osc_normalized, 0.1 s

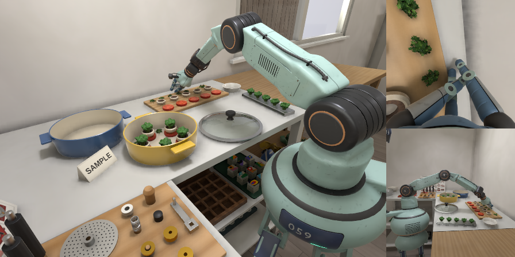R -360 -758 25, -1 -70 -72, -81 -42 42, 30, tips 0 34 130, 13 13 156, -13 12 155. Base. Camera 481 -28 395, -71 -52 -48, -57 82 -4

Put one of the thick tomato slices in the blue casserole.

[0.032, 0.069, 0.002, 0.000, 0.000, 0.000, 0.57, 0.000, 0.000, 0.000, 0.000, 0.000, 0.000, -0.007, -0.001, 0.000, 0.000, 0.000, 0.000]
